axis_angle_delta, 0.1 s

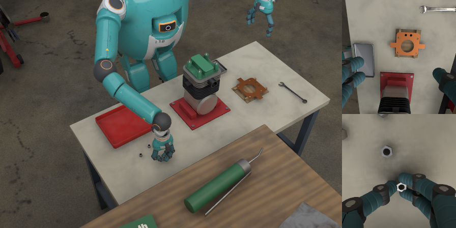R 608 -330 20, -1 1 -100, 2 100 1, 0, tips 0 -10 145, 12 7 146, -12 8 147. L 455 278 338, 0 -1 -100, 100 -1 0, 95, tips 0 56 145, 12 -56 147, -12 -56 147. Base. Camera 1422 -826 1374, -55 36 -75, 56 83 -1

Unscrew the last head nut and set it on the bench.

right position: 0.0 0.0 -0.4; rotation: 0.13 0.32 0.94 0.1; gripper: 0.0; thumb: 0.0 0.2 -0.1; index: 0.0 -0.2 -0.1; middle: 0.0 -0.2 -0.1
left position: 0.0 0.0 0.0; gripper: 9.5; thumb: 0.0 0.1 0.0; index: 0.0 0.0 0.0; middle: 0.0 0.0 0.0
